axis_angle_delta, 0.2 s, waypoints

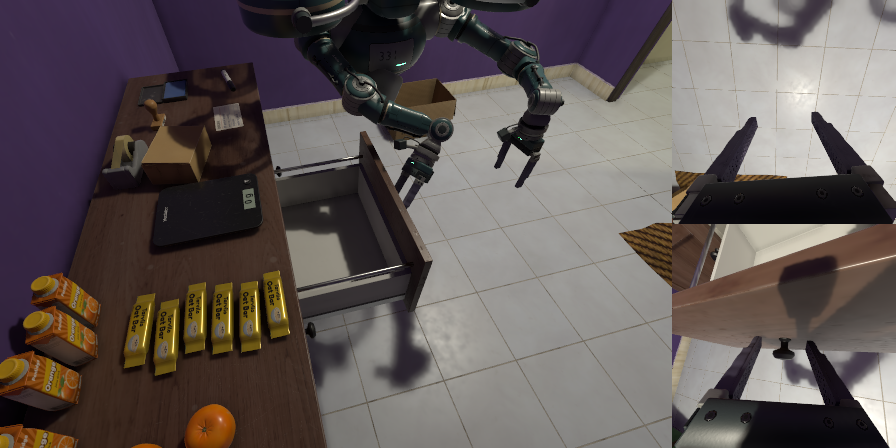R 443 -76 676, 38 -58 -72, -89 -2 -45, 65. L 396 296 672, 1 -1 -100, -99 -13 -1, 80. Camera 993 -359 1343, -62 14 -77, 24 97 -2

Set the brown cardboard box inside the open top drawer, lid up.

right position: -0.6 1.2 1.2; rotation: 0.62 0.38 0.69 2.2
left position: 0.0 0.0 0.0
